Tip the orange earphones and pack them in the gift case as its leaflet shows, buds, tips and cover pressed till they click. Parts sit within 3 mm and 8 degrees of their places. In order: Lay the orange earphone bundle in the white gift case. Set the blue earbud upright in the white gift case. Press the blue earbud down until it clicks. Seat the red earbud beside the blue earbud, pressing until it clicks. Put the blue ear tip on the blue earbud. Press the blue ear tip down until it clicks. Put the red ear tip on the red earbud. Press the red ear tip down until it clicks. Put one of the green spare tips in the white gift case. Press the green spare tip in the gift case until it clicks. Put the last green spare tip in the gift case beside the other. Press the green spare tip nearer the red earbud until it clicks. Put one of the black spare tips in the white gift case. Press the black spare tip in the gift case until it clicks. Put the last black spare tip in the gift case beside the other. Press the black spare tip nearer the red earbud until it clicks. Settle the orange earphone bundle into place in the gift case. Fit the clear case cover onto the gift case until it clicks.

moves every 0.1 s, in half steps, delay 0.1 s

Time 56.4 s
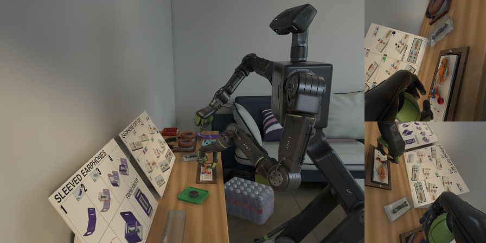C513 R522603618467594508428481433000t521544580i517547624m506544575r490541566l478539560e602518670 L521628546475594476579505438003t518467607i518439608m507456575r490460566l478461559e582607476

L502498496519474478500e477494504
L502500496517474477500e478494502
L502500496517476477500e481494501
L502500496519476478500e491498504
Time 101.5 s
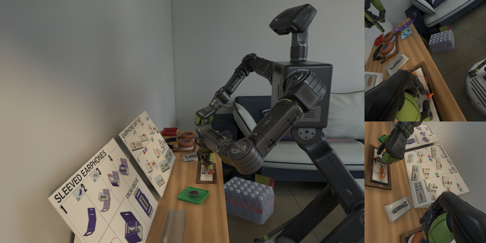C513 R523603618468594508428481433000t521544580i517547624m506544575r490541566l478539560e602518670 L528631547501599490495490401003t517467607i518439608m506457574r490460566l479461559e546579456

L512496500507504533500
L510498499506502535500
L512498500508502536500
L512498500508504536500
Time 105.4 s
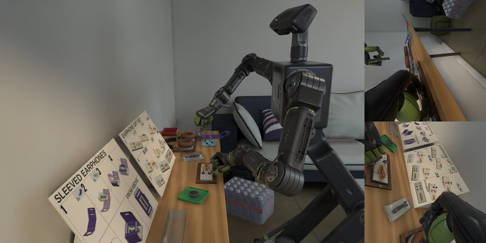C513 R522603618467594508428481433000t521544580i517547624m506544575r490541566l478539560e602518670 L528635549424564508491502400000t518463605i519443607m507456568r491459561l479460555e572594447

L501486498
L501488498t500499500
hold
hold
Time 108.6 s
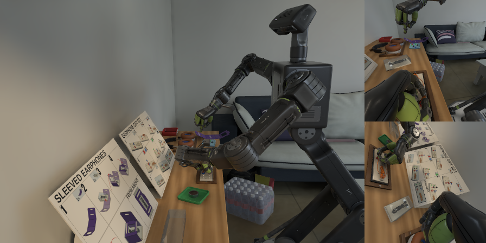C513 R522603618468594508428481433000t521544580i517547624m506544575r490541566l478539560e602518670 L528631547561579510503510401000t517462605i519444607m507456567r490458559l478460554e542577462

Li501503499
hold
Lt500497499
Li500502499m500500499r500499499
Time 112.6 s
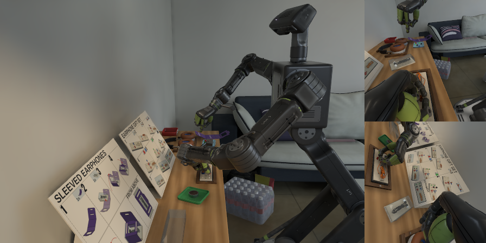C513 R522603618467594508428481433000t521544580i517547624m506544575r490541566l478539560e602518670 L526632547553584513507511401000t518462607i519444608m506456574r490459566l479461560e544577459

hold
hold
hold
hold
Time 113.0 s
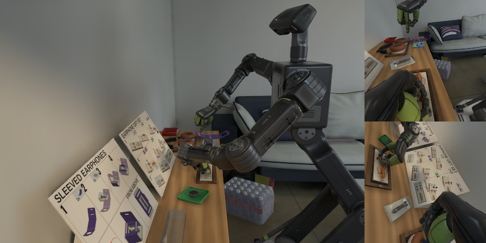C513 R522603618467594508428481433000t521544580i517547624m506544575r490541566l478539560e602518670 L526632547553584513507511401000t518462607i519444608m506456574r490459566l479461560e544577459

hold
hold
L501498498499502502500t500501500i500499500
L497498501496506507500t500505500i499495500e488488505
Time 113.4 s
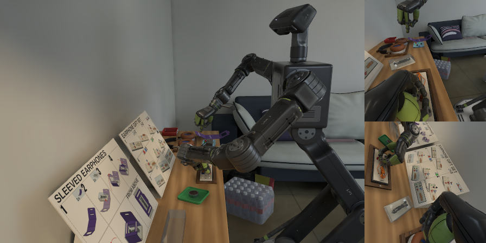C513 R522603618467594508428481433000t521544580i517547624m506544575r490541566l478539560e602518670 L526632547553584513506511401000t518462607i519444608m506456574r490459566l479461560e543577459

L495498502491508513500
L495498502489510517500
L496498503489510517500
L497498501491510513500
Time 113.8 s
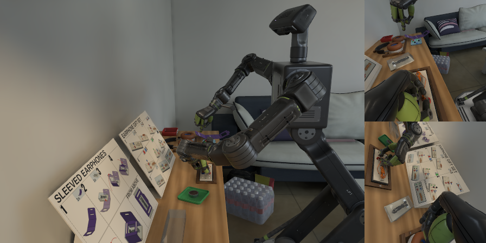C513 R522603618468594508428481433000t521544580i517547624m506544575r490541566l478539560e602518670 L525632547545589503499504400003t518466607i518439608m506456574r490459566l479461560e540574461

L498498499492506510500
hold
hold
hold
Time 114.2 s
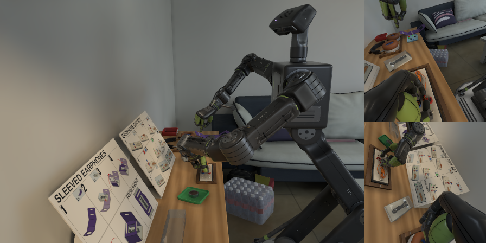C513 R522603618467594508428481433000t521544580i517547624m506544575r490541566l478539560e602518670 L524632547540591498496500400003t518466607i518439608m506456574r490459566l479461560e539572461

hold
hold
hold
hold
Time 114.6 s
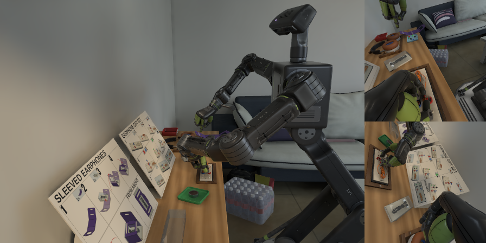C513 R522603618467594508428481433000t521544580i517547624m506544575r490541566l478539560e602518670 L524632547541591498496500400003t518466607i518439608m506456574r490459566l479461560e539572461

hold
hold
hold
L502498501503512511500
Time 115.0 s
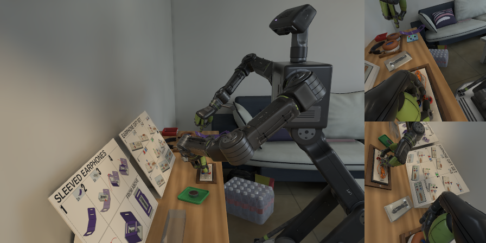C513 R522603618467594508428481433000t521544580i517547624m506544575r490541566l478539560e602518670 L524632547541591498496500400003t518466607i518439608m506456574r490459566l479461560e539572461

L501498503505524521500
L501500503504528523500
L501502503504526523500
L502502501505524521500
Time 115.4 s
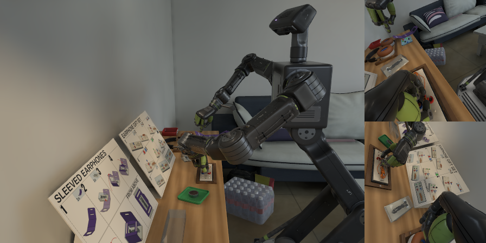C513 R522603618467594508428481433000t521544580i517547624m506544575r490541566l478539560e602518670 L524633548527596495479501402003t518466607i518439608m506456574r490459566l479461560e538572463

L503502499504520518500
L501500498501512510500
hold
L501498498
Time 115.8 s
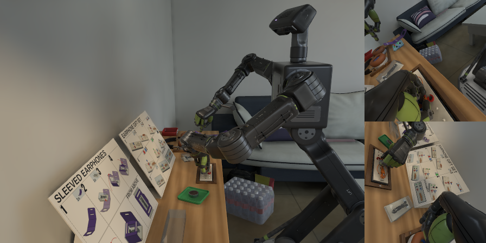C513 R522603618467594508428481433000t521544580i517547624m506544575r490541566l478539560e602518670 L523634548516598494468500405003t518466607i518439608m506456574r490459566l479461560e537571463

hold
hold
hold
Lt500498499i500502499
Lt500496498i500504498m500500498r500500498l500500498
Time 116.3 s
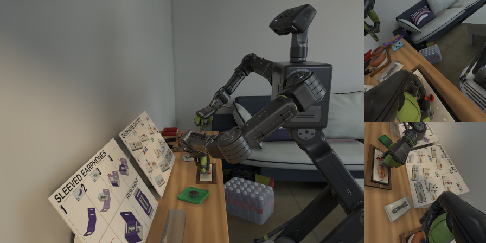C513 R522603618467594508428481433000t521544580i517547624m506544575r490541566l478539560e602518670 L523634548517598494468500405003t518466607i518439608m506456574r490459566l479461560e538572463

Lt500499499i500501499m501500500r500500501l499500500
Lt500498499i500502499m500500499r500500499l500500499
Lt500498499i500502499m500500497r500500497l501500498
Lr500500497
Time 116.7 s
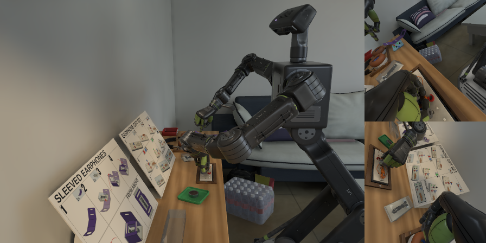C513 R522603618467594508428481433000t521544580i517547624m506544575r490541566l478539560e602518670 L523634548517598494468500405000t518464605i518442607m506457573r490460565l479461559e538572463

Lt500498500i500502500m500500497r500500497l501500497
Lm500500497r500500497
Li500502499m500500497l500500498
Lt500497499i500503499m500500497r500500497l500499498
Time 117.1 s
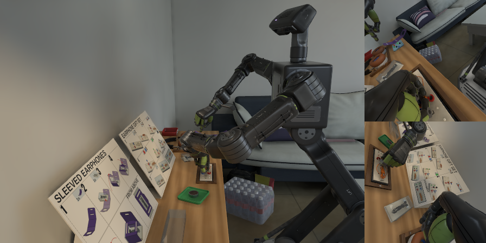C513 R522603618467594508428481433000t521544580i517547624m506544575r490541566l478539560e602518670 L523634548517598494468500405000t518463605i519443607m506456568r491460561l479461555e537571463

Lm500500497
Lm500499498r499499498l500499499
Lt501497499l500499499
L502498496
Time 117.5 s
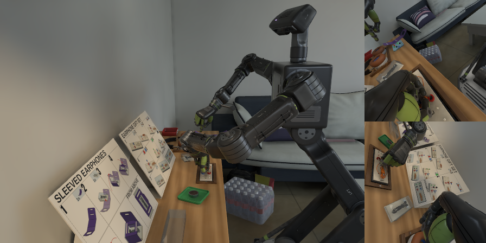C513 R522603618467594508428481433000t521544580i517547624m506544575r490541566l478539560e602518670 L523633548517598494468500405000t517463606i519443607m506456565r490459558l479460553e537571463

L502494496r500499499l500499499
L501490498
L503486499
L503488499499494497500
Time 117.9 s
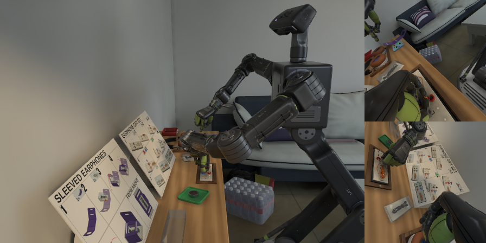C513 R522603618468594508428481433000t521544580i517547624m506544575r490541566l478539560e602518670 L523632548517598494468500405000t518463606i519443607m506456565r490458557l478459552e537571463

L502492496497484489500
L505494496496476482500
L508496493497472480500e504498489
L508498493496472482500
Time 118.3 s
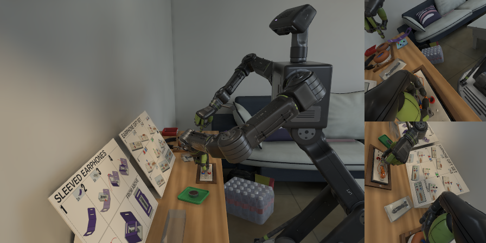C513 R522603618467594508428481433000t521544580i517547624m506544575r490541566l478539560e602518670 L524631548526596495481500402000t518463606i519443607m506455565r490458557l478459552e538571461

L507500492496474482500
L507504495496480486500
L504502497498490495500
hold
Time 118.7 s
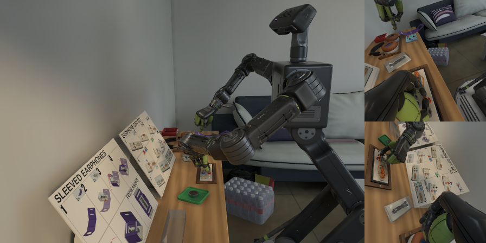C513 R522603618467594508428481433000t521544580i517547624m506544575r490541566l478539560e602518670 L526631547538593497497498400000t518463606i519443607m506455565r490458557l478459552e539571459

hold
L502498496
L503498495
L503502495
L502504496
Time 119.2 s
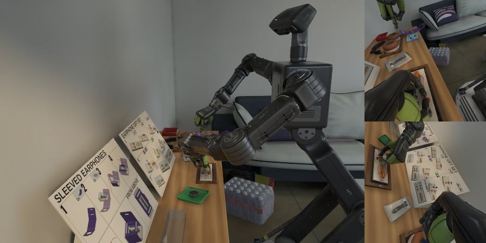C513 R522603618467594508428481433000t521544580i517547624m506544575r490541566l478539560e602518670 L526631546538593497497498400000t518463606i519443607m506455565r490458557l478459552e539571459

L501506498
L503506499
L503504499
hold
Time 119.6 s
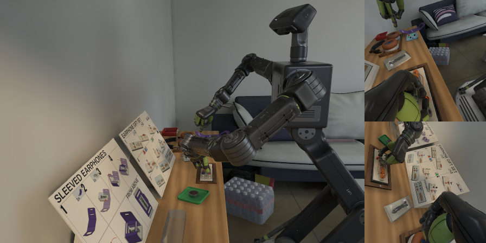C513 R522603618467594508428481433000t521544580i517547624m506544575r490541566l478539560e602518670 L526633546538593497497498400000t518463606i519443607m506455565r490458557l478459552e540572459

L501500498
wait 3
Lt500499500i500501500
Lt500501500i500499500
Lt500503500i500497500
hold
hold
